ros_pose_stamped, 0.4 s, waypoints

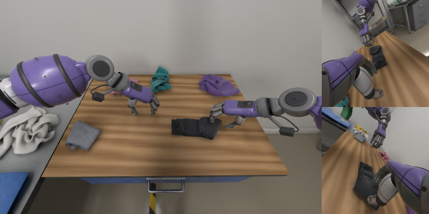R 445 -237 873, 9 17 -98, 43 88 19, 45, tips 15 17 124, 21 77 125, 4 77 126, -12 78 122. L 471 64 907, 0 -1 -100, -7 100 -1, 48, tips 15 -15 124, 21 -79 126, 4 -79 125, -13 -79 122. Base. Head 0 50. Camera 166 0 1302, 64 0 -77, 0 -100 0
right_pose: {position: {x: 0.4447, y: -0.2365, z: 0.8735}, orientation: {x: 0.222, y: 0.970, z: 0.093, w: 0.023}}
right_gripper: {position: 0.0447}
right_thumb: {thumb_x: 0.0150, thumb_y: 0.0171, thumb_z: 0.1241}
right_index: {index_x: 0.0211, index_y: 0.0768, index_z: 0.1253}
right_middle: {middle_x: 0.0039, middle_y: 0.0768, middle_z: 0.1256}
right_ring: {ring_x: -0.0124, ring_y: 0.0776, ring_z: 0.1218}
left_pose: {position: {x: 0.4714, y: 0.0645, z: 0.9072}, orientation: {x: 0.034, y: -0.999, z: 0.003, w: 0.001}}
left_gripper: {position: 0.0482}
left_thumb: {thumb_x: 0.0149, thumb_y: -0.0154, thumb_z: 0.1241}
left_index: {index_x: 0.0209, index_y: -0.0785, index_z: 0.1256}
left_middle: {middle_x: 0.0038, middle_y: -0.0786, middle_z: 0.1252}
left_ring: {ring_x: -0.0127, ring_y: -0.0792, ring_z: 0.1221}
base: {forward: 0.0000, left: 0.0000, turn_left: 0.000}
head: {pan: -0.001, tilt: 0.871}

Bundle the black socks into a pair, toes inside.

right_pose: {position: {x: 0.4473, y: -0.2322, z: 0.8274}, orientation: {x: 0.275, y: 0.955, z: 0.108, w: 0.032}}
right_gripper: {position: 0.0454}
right_thumb: {thumb_x: 0.0152, thumb_y: 0.0170, thumb_z: 0.1241}
right_index: {index_x: 0.0211, index_y: 0.0766, index_z: 0.1252}
right_middle: {middle_x: 0.0040, middle_y: 0.0768, middle_z: 0.1255}
right_ring: {ring_x: -0.0124, ring_y: 0.0774, ring_z: 0.1217}
left_pose: {position: {x: 0.4712, y: 0.0646, z: 0.9074}, orientation: {x: 0.034, y: -0.999, z: 0.003, w: 0.001}}
left_gripper: {position: 0.0484}
left_thumb: {thumb_x: 0.0148, thumb_y: -0.0155, thumb_z: 0.1241}
left_index: {index_x: 0.0209, index_y: -0.0783, index_z: 0.1256}
left_middle: {middle_x: 0.0038, middle_y: -0.0785, middle_z: 0.1252}
left_ring: {ring_x: -0.0127, ring_y: -0.0793, ring_z: 0.1220}
head: {pan: -0.002, tilt: 0.868}
